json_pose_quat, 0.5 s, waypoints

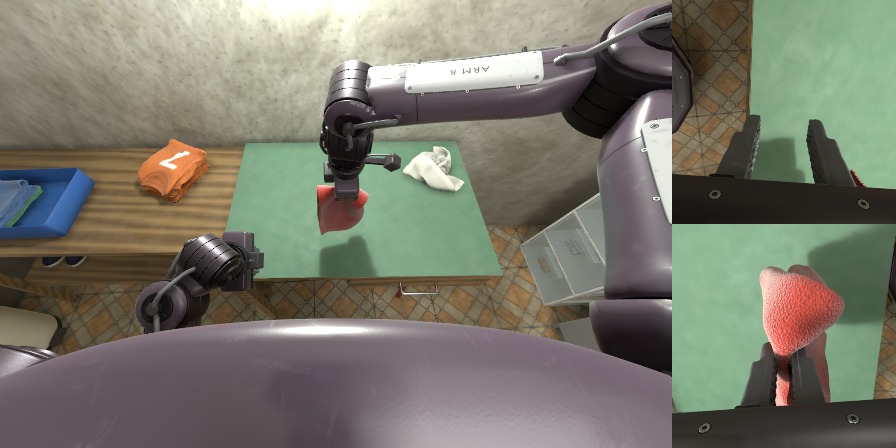R 493 -21 274, 24 1 -97, -97 -3 -24, 11. L 338 190 212, 38 1 -93, 93 2 38, 38. Base. Head 0 60. Camera 121 -2 760, 50 0 -87, 0 -100 0
{"right": {"position": [0.493, -0.021, 0.274], "rotation": [0.088, -0.711, 0.692, -0.084], "gripper": 0.011}, "left": {"position": [0.338, 0.190, 0.212], "rotation": [0.132, 0.686, 0.702, 0.139], "gripper": 0.038}, "base": [0.000, 0.000, 0.000], "head": [-0.001, 1.048]}

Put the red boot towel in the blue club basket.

{"right": {"position": [0.492, -0.021, 0.274], "rotation": [0.088, -0.709, 0.695, -0.084], "gripper": 0.007}, "left": {"position": [0.337, 0.190, 0.212], "rotation": [0.133, 0.686, 0.702, 0.138]}, "base": [0.016, 0.111, 0.002], "head": [0.000, 1.047]}
